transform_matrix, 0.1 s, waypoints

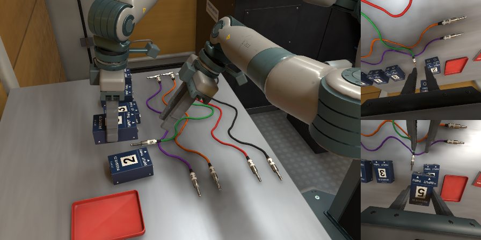R 774 -191 124, 13 -2 -99, 20 98 0, 65. L 640 -184 105, 55 -13 -82, 22 97 0, 26. Camera 838 403 610, -29 -72 -63, -93 38 0
right matrix: -0.971 0.199 0.132 0.774 0.198 0.980 -0.023 -0.191 -0.134 0.004 -0.991 0.124; gripper: 0.065
left matrix: -0.803 0.223 0.553 0.640 0.183 0.975 -0.127 -0.184 -0.567 -0.001 -0.823 0.105; gripper: 0.026

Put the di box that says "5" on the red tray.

right matrix: -0.968 0.214 0.133 0.816 0.211 0.977 -0.031 -0.079 -0.137 -0.002 -0.991 0.118; gripper: 0.054
left matrix: -0.798 0.222 0.559 0.648 0.178 0.975 -0.133 -0.074 -0.575 -0.006 -0.818 0.125
